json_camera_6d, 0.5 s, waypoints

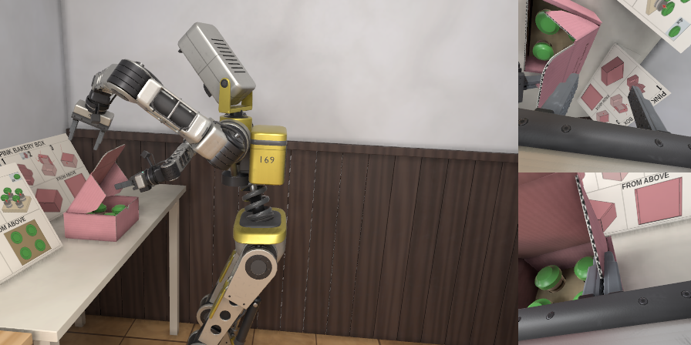R -520 50 1628, -95 26 16, 11 -22 97, 2. L -558 -101 1399, -46 78 43, -89 -38 -27, 70. Base. Camera 602, 4 -97 -24
{"right": {"position": [-0.520, 0.050, 1.628], "rotation": [-0.293, -0.939, -0.182, 0.105, -0.221, 0.970], "gripper": 0.002}, "left": {"position": [-0.558, -0.101, 1.399], "rotation": [0.049, 0.502, -0.863, -0.887, -0.376, -0.269], "gripper": 0.070}, "base": [0.000, 0.000, 0.000]}

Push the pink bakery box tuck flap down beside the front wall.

{"right": {"position": [-0.520, 0.051, 1.628], "rotation": [-0.300, -0.937, -0.178, 0.106, -0.218, 0.970], "gripper": 0.000}, "left": {"position": [-0.553, -0.099, 1.479], "rotation": [-0.133, 0.363, -0.922, -0.914, -0.405, -0.028], "gripper": 0.070}, "base": [0.000, 0.000, 0.000]}
